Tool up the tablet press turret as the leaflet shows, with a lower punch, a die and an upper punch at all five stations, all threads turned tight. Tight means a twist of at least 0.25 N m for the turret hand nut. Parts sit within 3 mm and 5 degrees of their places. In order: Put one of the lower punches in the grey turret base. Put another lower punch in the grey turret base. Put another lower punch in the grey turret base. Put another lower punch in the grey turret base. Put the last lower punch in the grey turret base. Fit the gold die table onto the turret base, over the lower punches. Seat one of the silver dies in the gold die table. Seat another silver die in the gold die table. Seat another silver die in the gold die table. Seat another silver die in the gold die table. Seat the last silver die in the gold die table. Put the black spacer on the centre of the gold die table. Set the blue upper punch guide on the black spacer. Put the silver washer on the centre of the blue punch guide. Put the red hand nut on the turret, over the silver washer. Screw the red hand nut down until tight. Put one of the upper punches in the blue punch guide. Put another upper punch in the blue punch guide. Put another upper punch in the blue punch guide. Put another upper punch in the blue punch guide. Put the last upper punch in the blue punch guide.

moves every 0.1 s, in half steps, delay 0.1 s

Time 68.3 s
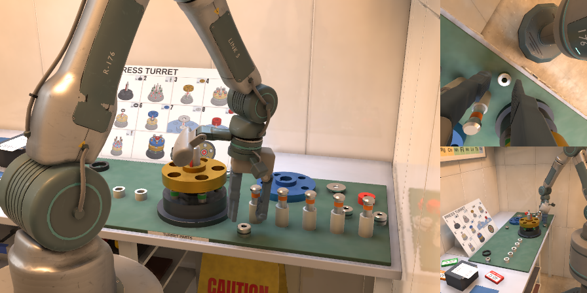C519 R507626490487599500401487492042e472487450

R494536499
R496534501498498501500
R499522498497500499491
R504510499499500498500
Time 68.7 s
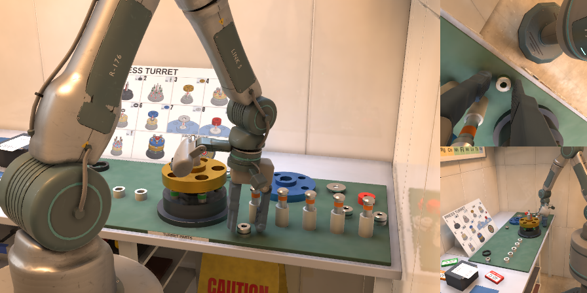C519 R506633490487599498401487491042e476490454

R504500499502500499477
hold
hold
R499498498
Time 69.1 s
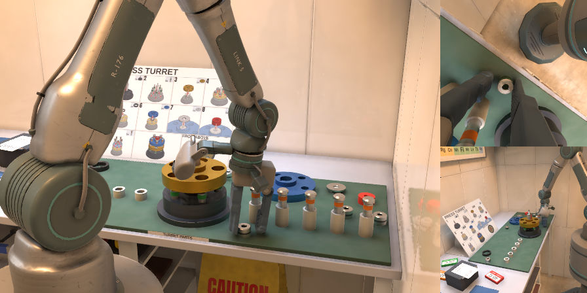C519 R507633490487599499401487491027e476490454

hold
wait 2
R499498498500500500490
hold
hold
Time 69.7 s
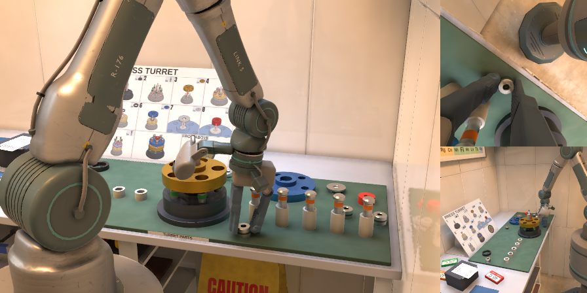C519 R507633490487599499401487491027e476490454

hold
hold
R499488498
R497466499500498500500
R497436499500494500500
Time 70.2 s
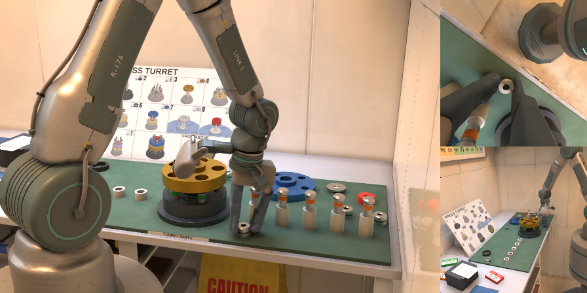C519 R507631490487599499401487491027e475489453

R496410501500488500500
R493396500500484500500
R489388502498480501500
R483388504498478501500
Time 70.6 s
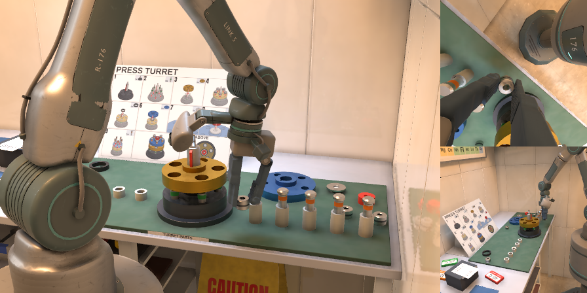C519 R506611490487599498403487481027e464482443

R477388508498478501500
R466394513498480501500
R453400520498480501500
R437416528498478501500
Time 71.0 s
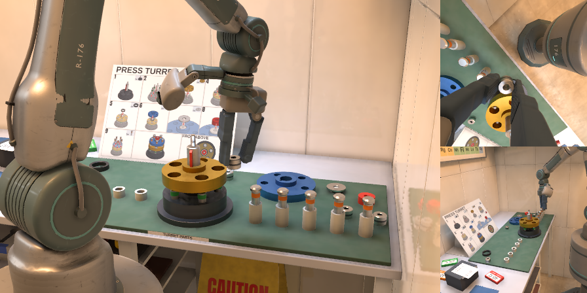C519 R500590493487599495407487467027e453478435

R418442536501478502500
R405468545501478502500
R400486552499480503500
R406496561499480503500
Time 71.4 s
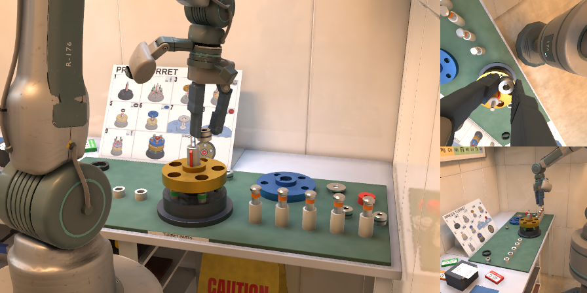C519 R483582502489599493413487453027e447477432

R418500574501480504500
R436506584502478503500
R462526588501478502500
R485548578501480502500
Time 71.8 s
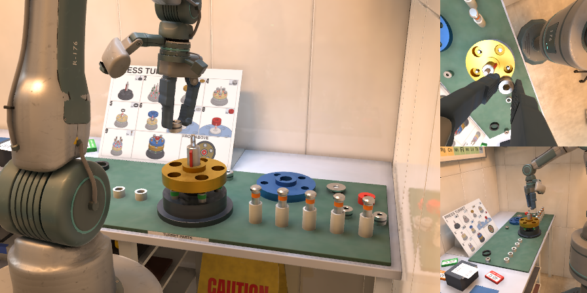C519 R470584518489599491421486440027e448479443

R498570554501482502500
R500576529501484502500
R499570510503486501500
R499556503503490501500
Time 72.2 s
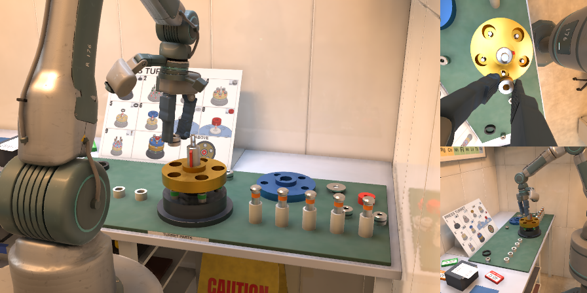C519 R470598526489599489429485432027e451484456

R500542500503492501500
R502528499500496500500
hold
hold
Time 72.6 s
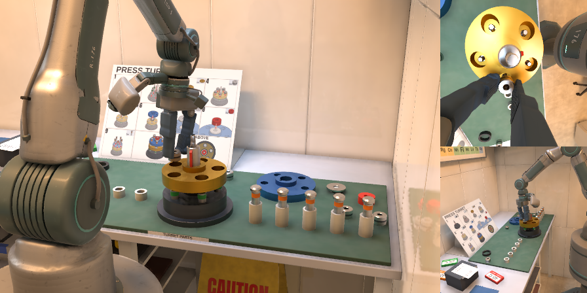C519 R470605526489599489431485429027e452485459

hold
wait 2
R499500498
R500504500
R502506499501500497500
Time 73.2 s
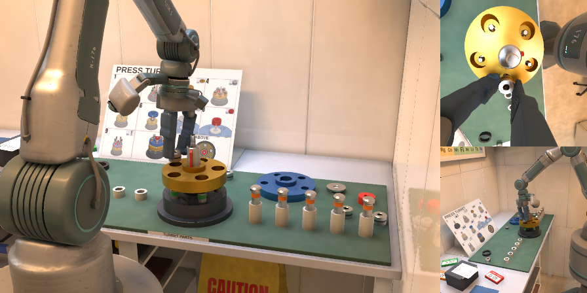C519 R470605526489599489431485429027e452485460

R502508499
R501508497
R499510498
R499510498
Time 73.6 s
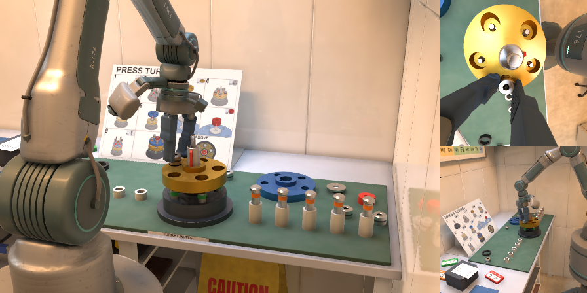C519 R470607526491599489431486429027e452486461

R499510498
hold
hold
hold
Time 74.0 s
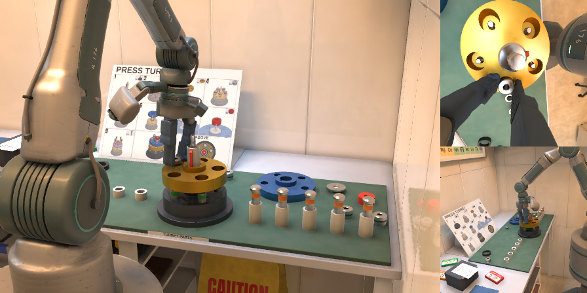C519 R470609526491599489431486429027e452486462

R501496497500500500510
R501496497500500500506
R501494497
R499492498
R499480498
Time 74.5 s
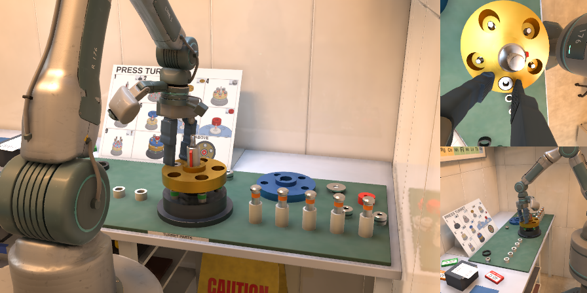C519 R470608526491599489431486429033e452486461

R499458498
R512446514500504500500
R536454546500512500500
R557474575500520500509
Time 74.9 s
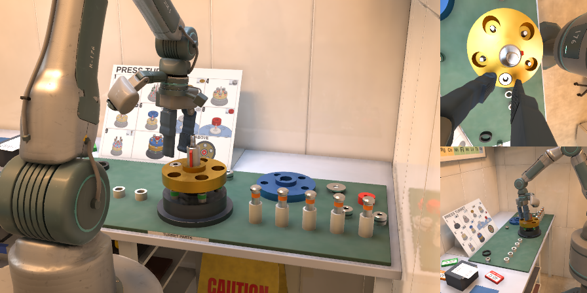C519 R471601528491599490430486430033e453486460

R568488591500524500500
R570496593502526499500
R570506593502528499500
R566522588502528499500
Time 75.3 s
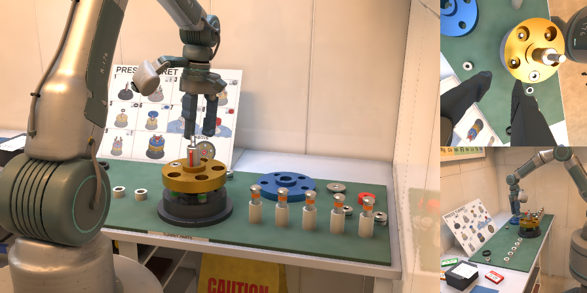C519 R485599547489599491419486443042e461495474

R562546581502526499500
R550566568503526498500
R537580548503524498500
R522580529504522499500
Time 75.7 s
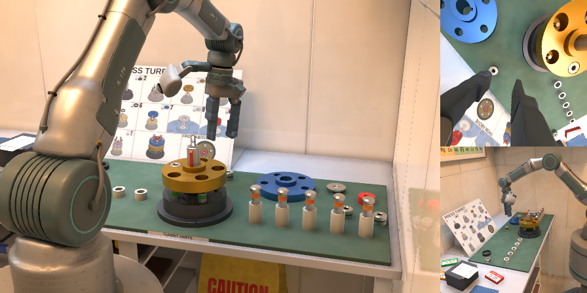C519 R497609562488599493410486459042e469509487

R512572514504518499500
R504558507503514498500
R501542502502510499500
R500526500502506499500
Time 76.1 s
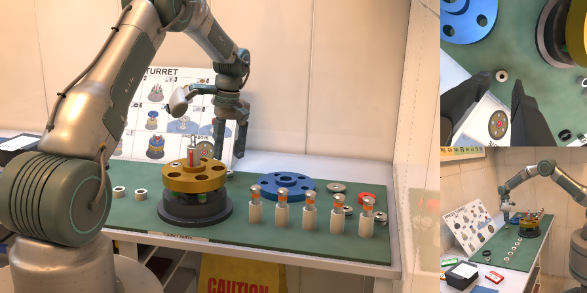C519 R499623565488599496405487470042e471515491

hold
R501500497
hold
hold
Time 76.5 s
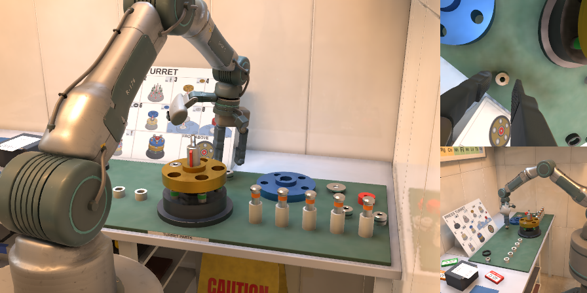C519 R499626565488599496405487472042e472515491

hold
R502506499
R503524501
R504536499500502500500
R503534501
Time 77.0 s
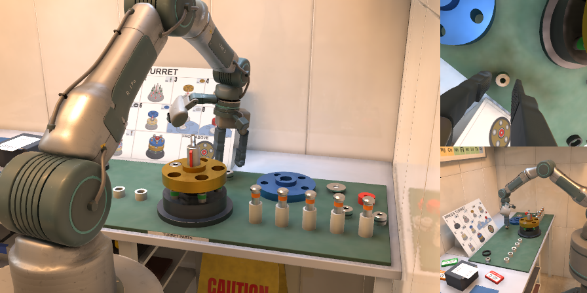C519 R499629565488599496405487472042e472517493

R503520498500500500492
R504508499
R504500499500500500477
hold
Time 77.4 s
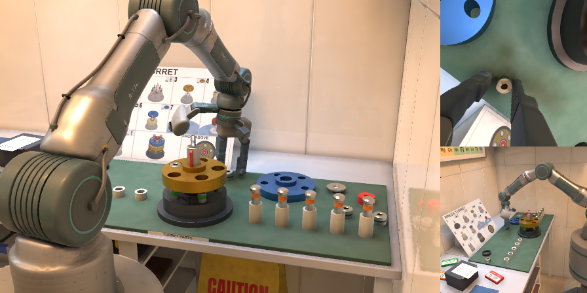C519 R500633566488599496405487472037e473519494

hold
hold
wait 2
R501486497
R501460497
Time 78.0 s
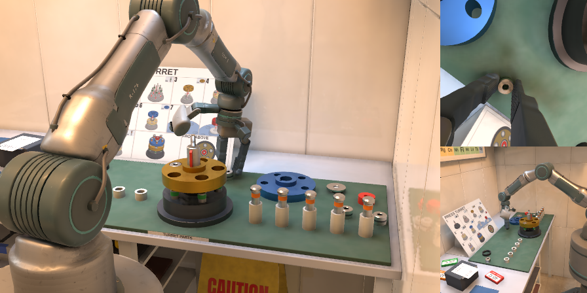C519 R500633566488599496405487472028e473519494

R501430494
R503406486
R503396472500498500500
R505396453501496502500
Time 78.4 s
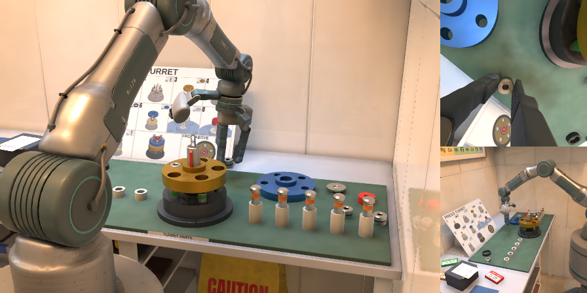C519 R501619564488599496405487472028e471511488

R509410434
R513430412498498501500
R516454398
R516474391498498501500
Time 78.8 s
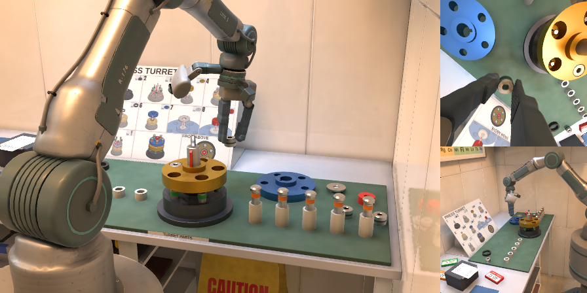C519 R503603550487599497405487470028e469498473

R514488385498496501500
R509496383
R495498385497498499500
R477498390496498501500
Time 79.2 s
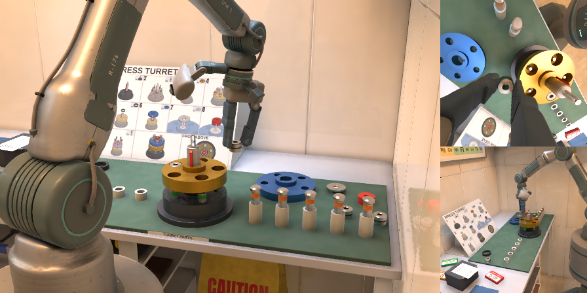C519 R505601527487599497406486468028e466488459

R455498405
R436500430498498501500
R427502455498498501500
R432506471498498501500
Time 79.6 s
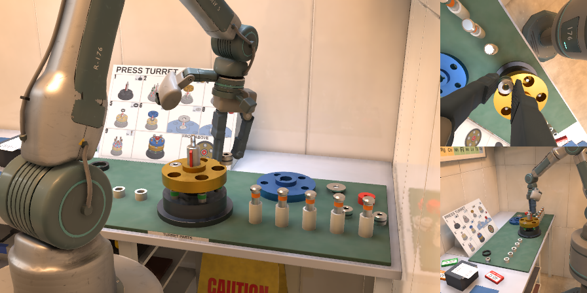C519 R495601510486599496407486467028e458482448

R446512481498498501500
R465516487
R483514492
R493508497
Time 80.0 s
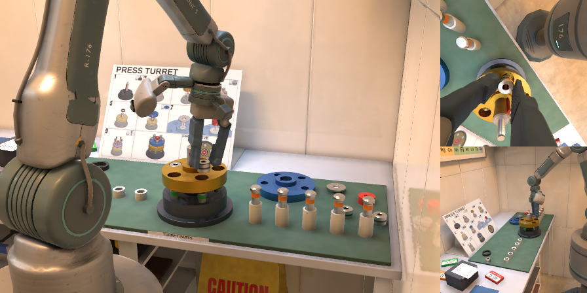C519 R485604507486599494407485466028e455481446

R499500498
hold
hold
hold
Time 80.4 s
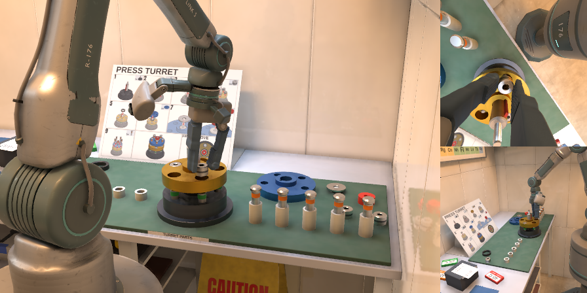C519 R485605507486599495407485466028e455481447

R499498498
R499502498
R499506498503500501500
R499508498
R499508498
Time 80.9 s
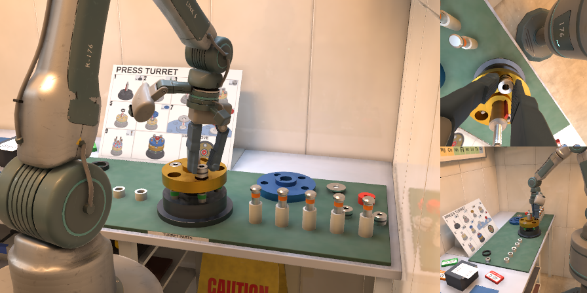C519 R485606507486599496407485466028e456481447

R499508498
R499510498
R499510498
R500506500
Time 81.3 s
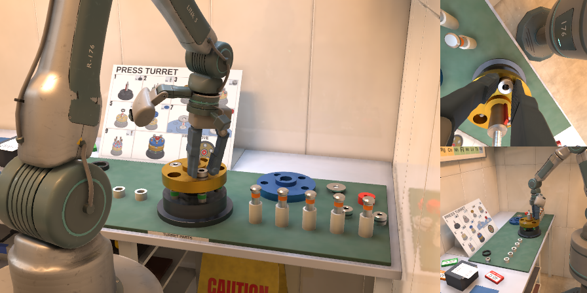C519 R485609507486599496407485466028e457482448

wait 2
R499498498
hold
R499498498500500500510
R499496498500500500505
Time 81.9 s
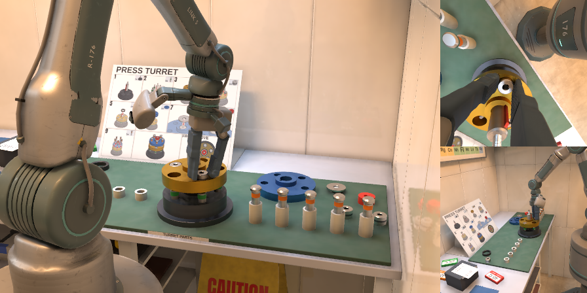C519 R485609507486599496407485466028e457482449

R499494498
R498492497
R498488497
R499468498
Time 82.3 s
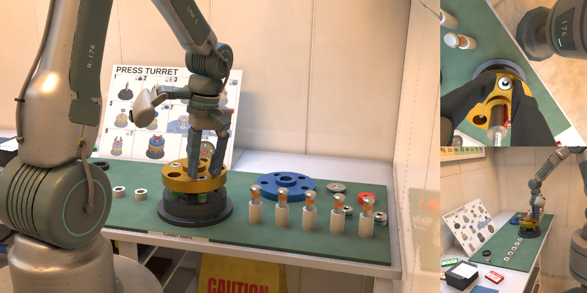C519 R485608507486599496407485466033e456482448

R504446499
R537440502500506500500
R572450503500514500508
R600466505499518498500
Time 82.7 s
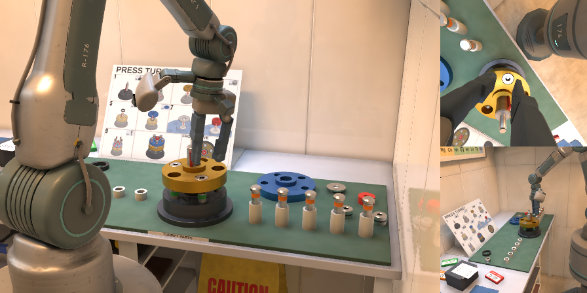C519 R492598507485599497406485470033e456481444

R610478506499520498500
R614488505499520498500
R616494504501520497500
R616496504501520497500
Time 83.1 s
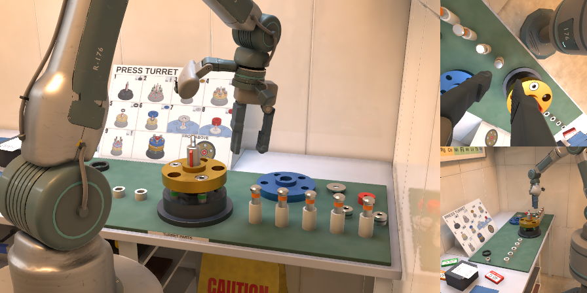C519 R515595509485599498402485484041e467485449

R615498507501520497500
R615504507499520498500
R613512506499522498500
R612524505501522497500
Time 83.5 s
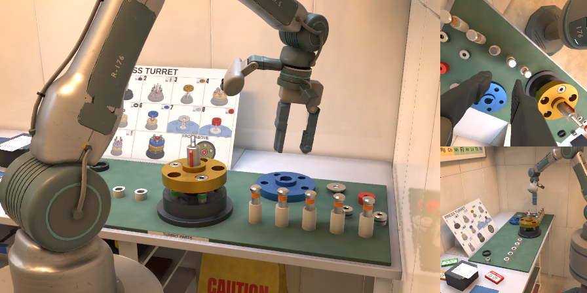C519 R538596510485599500401485498041e481492454

R607534505501520497500
R598552506499520496500
R585568508499520496500
R564578505501520497500
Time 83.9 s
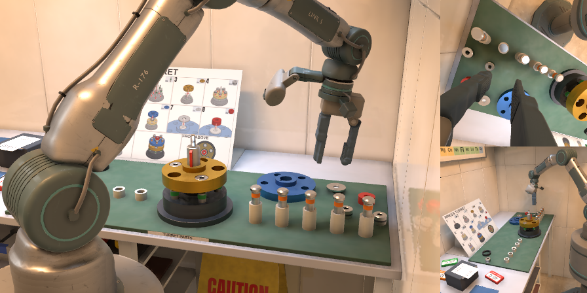C519 R559606511486599501402486513041e496504459

R544580504501516497500
R524572501501514497500
R511562502501512497500
R503546501501510497500
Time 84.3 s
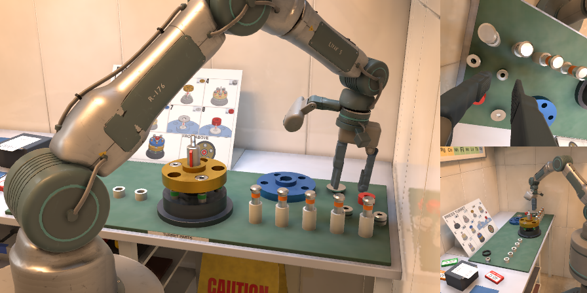C519 R566621511487599503404486523041e503513462

R500532500
R498514501502502499500
hold
R497498499
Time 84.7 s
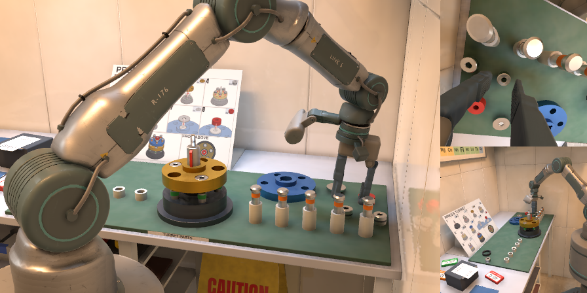C519 R566626511487599503404486526041e505514463

hold
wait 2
R497508499
R497526499499500498500
R497536499
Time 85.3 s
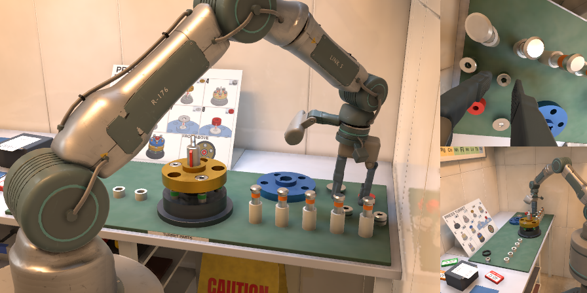C519 R566628511487599503404487526041e505515463

R497530499
R500518500500500500492
R503506498
R503500498502500499477
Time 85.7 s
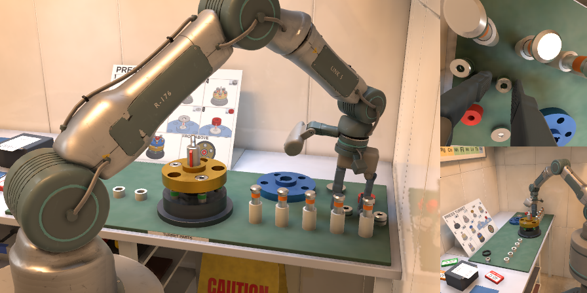C519 R566633511487599503404487526036e507518465

hold
R499496498
hold
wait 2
R497482499
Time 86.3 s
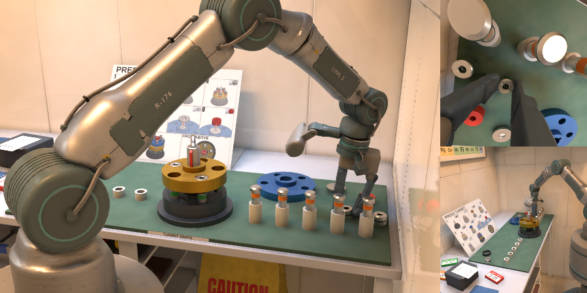C519 R567633511488599504404487525028e507518464

R496458501
R489428502
R477406506
R458400509498502501500
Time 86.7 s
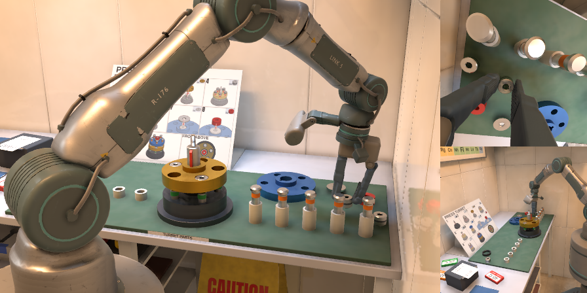C519 R565621512488599504404487526028e502511462

R438406515
R421422522
R407438526
R398454527501500502500
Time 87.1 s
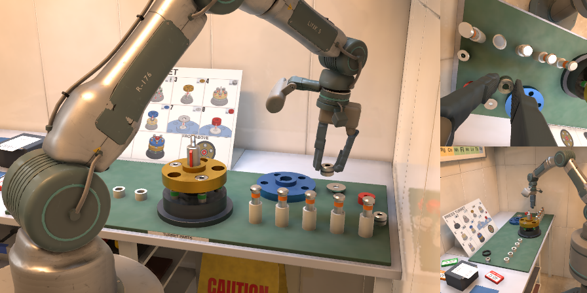C519 R550605516488599503404488527028e490500460

R392468529
R390478530
R389488531
R387494532
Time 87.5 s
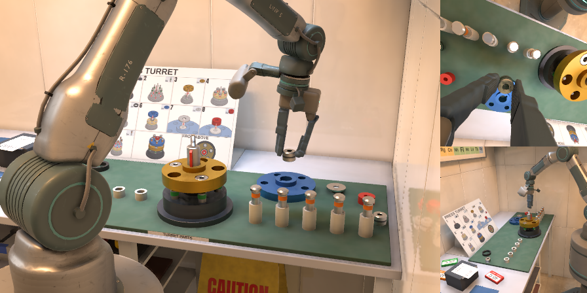C519 R529601522488599503404487527028e478493459

R386496531502500503500
R387498530
R389500529
R394502528
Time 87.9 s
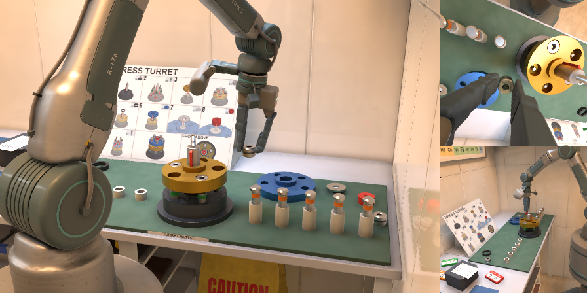C519 R507601529487599504405487527028e467489459

R402502527
R416504522
R431506520
R447510514501502502500
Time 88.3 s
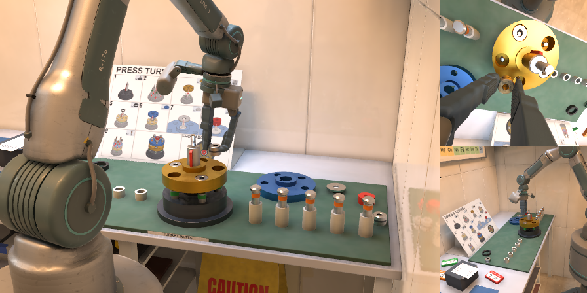C519 R489602534487599504405486527028e460487460

R465510509
R479508504501500502500
hold
hold
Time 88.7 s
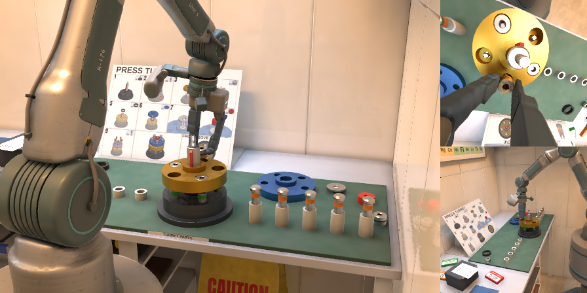C519 R484604536486599504405486527028e459487461

hold
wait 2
R501500497498500501500
R501504497
R501508497498500501500
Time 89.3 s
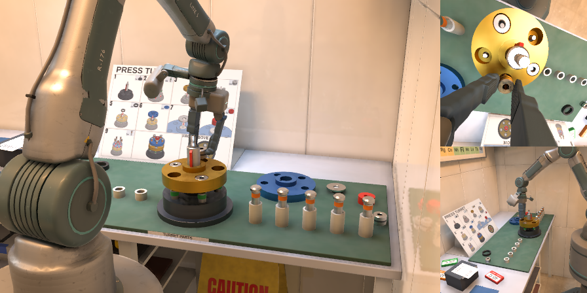C519 R484605536486599504405485527028e459488462

R499510498498500501500
R499510498
R499510498
R499510498
